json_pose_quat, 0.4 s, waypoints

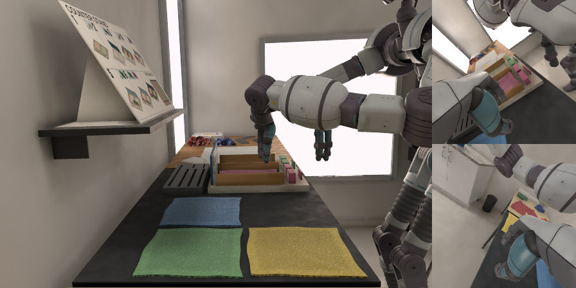R 445 237 176, 0 1 -100, 0 100 1, 51, tips 21 23 153, 30 94 155, 6 94 155. L 633 238 174, 1 0 -100, 1 100 0, 51, tips 21 -22 153, 30 -94 155, 6 -93 155. Base. Camera 724 1413 434, 7 -98 -18, -100 -6 -4
{"right": {"position": [0.445, 0.237, 0.176], "rotation": [0.000, -0.002, -1.000, -0.004], "gripper": 0.051, "thumb": [0.021, 0.023, 0.153], "index": [0.030, 0.094, 0.155], "middle": [0.006, 0.094, 0.155]}, "left": {"position": [0.633, 0.238, 0.174], "rotation": [0.007, 0.005, 1.000, -0.002], "gripper": 0.051, "thumb": [0.021, -0.022, 0.153], "index": [0.030, -0.094, 0.155], "middle": [0.006, -0.093, 0.155]}, "base": [0.000, 0.000, 0.000]}

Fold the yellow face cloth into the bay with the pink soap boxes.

{"right": {"position": [0.371, 0.376, 0.119], "rotation": [-0.001, -0.002, -1.000, -0.006], "thumb": [0.021, 0.022, 0.153]}, "left": {"position": [0.558, 0.376, 0.121], "rotation": [0.004, 0.005, 1.000, -0.002], "middle": [0.006, -0.093, 0.154]}}
